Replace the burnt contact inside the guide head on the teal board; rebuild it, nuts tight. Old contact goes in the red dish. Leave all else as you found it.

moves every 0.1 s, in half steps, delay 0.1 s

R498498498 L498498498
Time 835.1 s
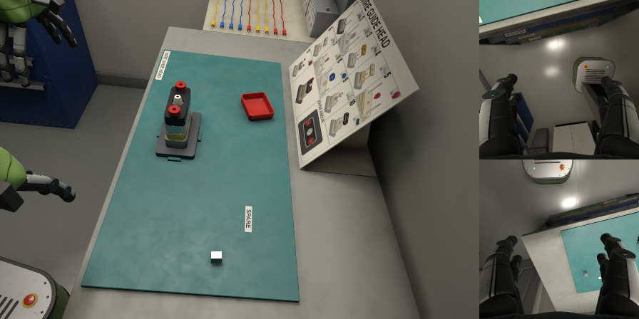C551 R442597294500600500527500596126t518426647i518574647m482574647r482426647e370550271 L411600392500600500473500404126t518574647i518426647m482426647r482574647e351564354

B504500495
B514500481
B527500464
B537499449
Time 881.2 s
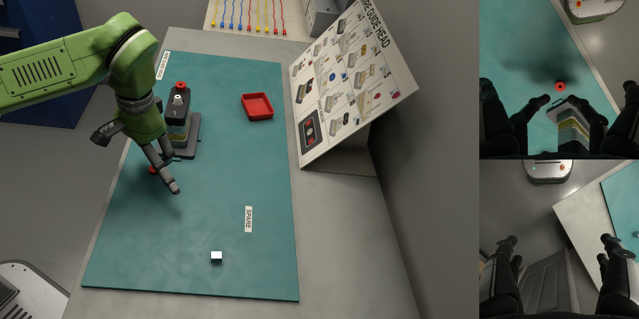C551 R460597250500600500551500586126t518426647i518574647m482574647r482426647e385549246 L468626352500600500429500570126t518599631i518397629m482477647r482522647e394576333

L507440525500614502500
L510444531500614502500
L510448537500614502500
L513450541500616500500
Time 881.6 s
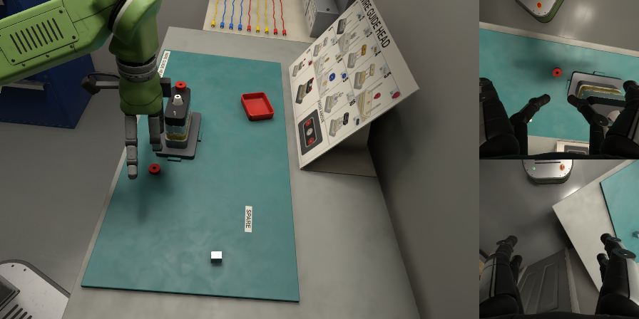C551 R460597250500600500551500586126t518426647i518574647m482574647r482426647e385549246 L470613358500600500501500600126t518599631i518397629m482477647r482522647e398566335

L515456545500616500500e531466521
L516462549500614500500e533480524
L516468552500614500500e537484526
Re502500500 L518470554500614498500e533476526
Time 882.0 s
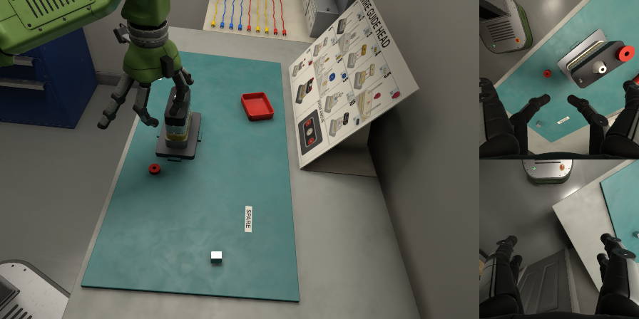C551 R460597250500600500551500586126t518426647i518574647m482574647r482426647e385550246 L474604367499600500575501566126t518599631i518397629m482477647r482522647e404558339

L517476556500614498500
L517480556502614498500e532474529
Re502502500 L519486558502614498500e532476531
L519490560502614498500
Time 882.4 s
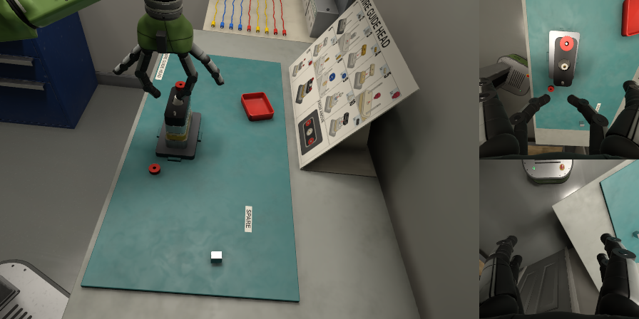C551 R460597250500600500551500586126t518426647i518574647m482574647r482426647e385550246 L478599379499600499599501489126t518599631i518397629m482477647r482522647e411552345

L519496558500614498500
L519506556500610498500
L516516549502590498500
L510522535502564498500
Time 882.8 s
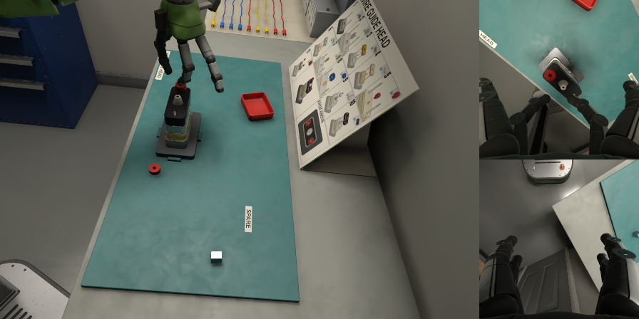C551 R460597250500600500551500586126t518426647i518574647m482574647r482426647e385550246 L483599392499600499559500419126t518599631i518397629m482477647r482522647e418546352

L502516518502534498500e509510511
L498504504502512498500
hold
hold
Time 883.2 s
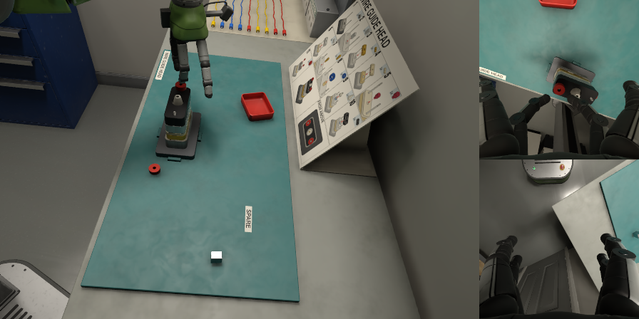C551 R460597250499600500551500586126t518426647i518574647m482574647r482426647e385550246 L485603397499600500532500405126t518599631i518397629m482477647r482522647e420546355

hold
hold
L498516500
L496532500500502500500
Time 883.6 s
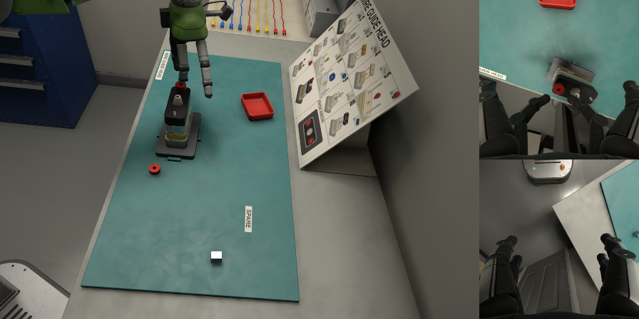C551 R460597250500600500551500586126t518426647i518574647m482574647r482426647e385550246 L485603396500600500532500405126t518599631i518397629m482477647r482522647e420546355

L496538498
L496532498
L498518498
hold
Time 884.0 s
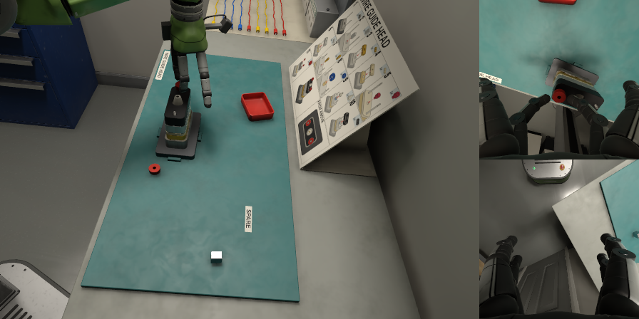C551 R460597250500600500551500586126t518426647i518574647m482574647r482426647e385550246 L485610397499600500531500405126t518599631i518397629m482477647r482522647e420550355

L498498500
hold
Lm500509500r500491500
Lm500511500r500490500
Lr500491500
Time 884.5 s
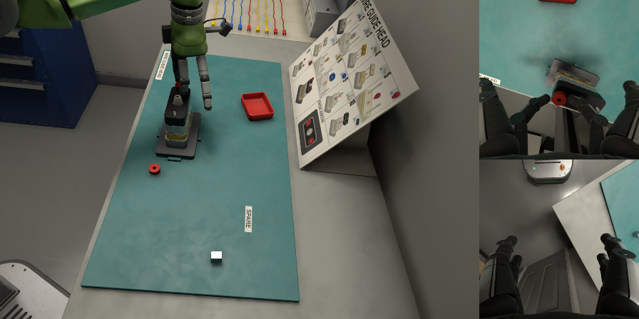C551 R460597250500600500551500586126t518426647i518574647m482574647r482426647e385550246 L485611397500600500531500405126t518599631i518397629m482479647r482521647e420550355

L496498498m500510499r500488499
Lm500514497r500487498
Lr500487497
hold
hold
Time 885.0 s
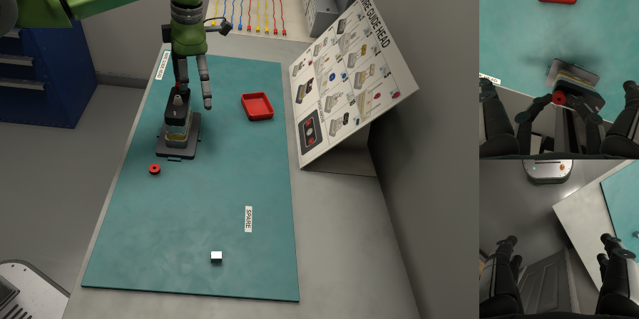C551 R460597250500600500551500586126t518426647i518574647m482574647r482426647e385550246 L485610397500600500531500405126t518599631i518397629m482483649r482518649e420550355

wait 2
L493500505500450500500i500499499
L487500512500400500500
L484500514500378500500
L481502510500378500500
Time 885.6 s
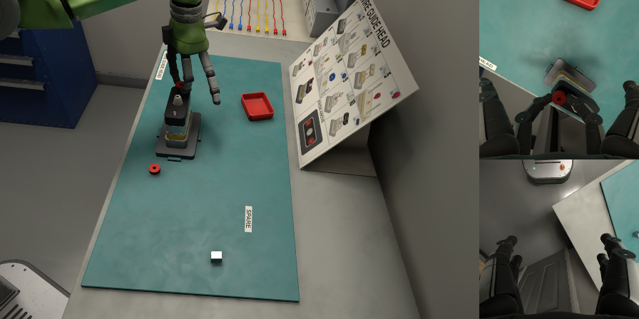C551 R460597250500600500551500586126t518426647i518574647m482574647r482426647e385550246 L484610398500600500562500421126t518599631i518397629m482483649r482518649e420552356

L479500507500378500500
L478500503502378500500
L477500497502378500500
L479500492500378500500
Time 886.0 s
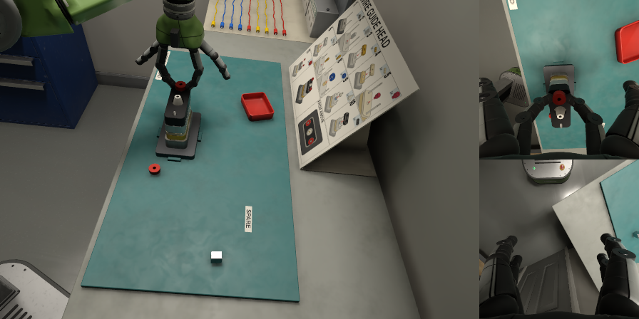C551 R460597250500600500551500586126t518426647i518574647m482574647r482426647e385550246 L481610400500600500600500498126t518599631i518397629m482483649r482518649e418557356

L481502490500378500500
L482500488500378502500
L486500484500378502500
L490502481500378500500
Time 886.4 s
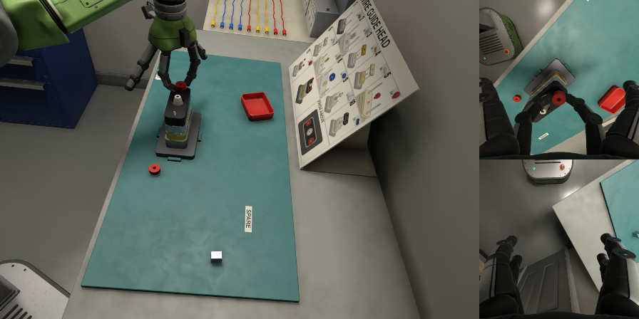C551 R460597250500600500551500586126t518426647i518574647m482574647r482426647e385550246 L477610398500600500564500577126t518599631i518397629m482483649r482518649e415562354

L494500481500378500500
L498500480498378500500
L502500482498378500500
L506500483500378500500
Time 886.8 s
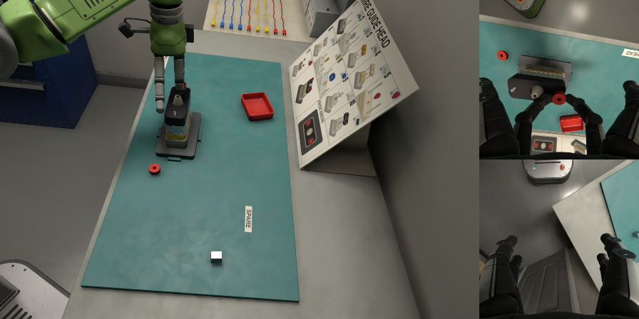C551 R460597250500600500551500586126t518426647i518574647m482574647r482426647e385550246 L476610394500600500480500598126t518599631i518397629m482483649r482518649e414567352

L510500485500378500500
L513500488498378500500
L513500492498378500500e519502504
L516500496500378500500e517498504
